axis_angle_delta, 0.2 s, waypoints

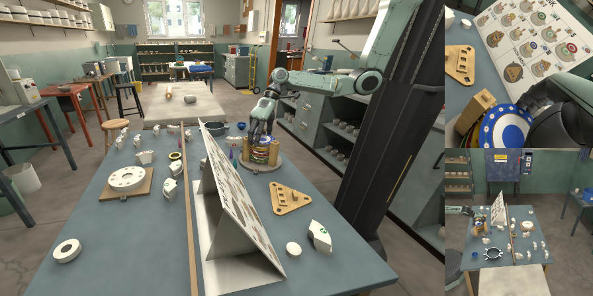R 527 -38 122, 2 0 -100, 80 60 1, 110, tips 19 -9 149, 31 120 150, 8 121 150, -13 52 68. Base. Camera 865 691 501, -19 -86 -48, -98 22 -1

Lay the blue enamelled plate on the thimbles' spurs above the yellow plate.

position: 0.0 0.0 0.8; gripper: 11.5; thumb: 0.1 -0.5 -0.2; index: 0.0 0.3 -0.1; middle: 0.0 0.4 0.0; ring: 0.0 -0.1 0.6
base: 0.0 0.0 0.0
